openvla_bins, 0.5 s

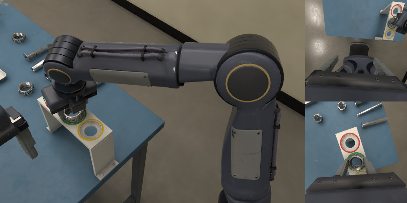R -205 20 689, -22 43 87, 81 -41 41, 47. L -212 101 348, -8 62 78, 66 -56 51, 110. Base. Camera 749, 8 -62 -78

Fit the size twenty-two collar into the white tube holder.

128 130 131 128 128 128 143 128 128 128 128 128 128 255 128 128 128
